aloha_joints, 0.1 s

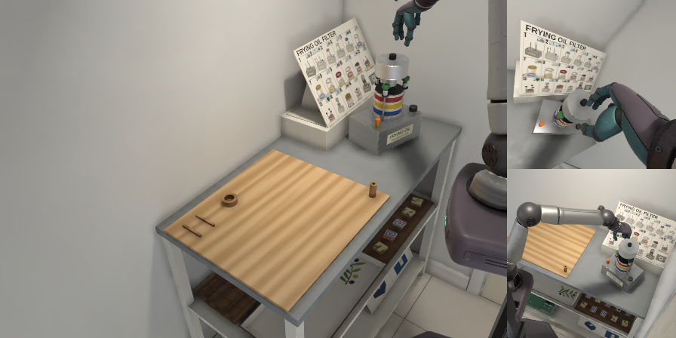R joints 58 26 -7 79 13 37 -16, 369 -526 1275, 2 -3 -100, 57 -82 4, 36, tips 15 21 124, 24 72 125, 6 73 125, -10 40 66, -22 39 60. Torso joints 836. Base. Camera 198 854 1769, 39 -71 -59, -90 -42 -8
[1.007, 0.448, -0.119, 1.381, 0.234, 0.645, -0.276, 0.38, 0.015, 0.021, 0.124, 0.024, 0.072, 0.125, 0.006, 0.073, 0.125, -0.010, 0.040, 0.066, -0.022, 0.039, 0.060, 0.836, 0.000, 0.000, 0.000]

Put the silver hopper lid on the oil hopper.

[1.001, 0.370, -0.123, 1.467, 0.227, 0.644, -0.279, 0.38, 0.015, 0.020, 0.124, 0.024, 0.072, 0.125, 0.006, 0.072, 0.125, -0.010, 0.041, 0.065, -0.021, 0.039, 0.059, 0.835, 0.000, 0.000, 0.000]
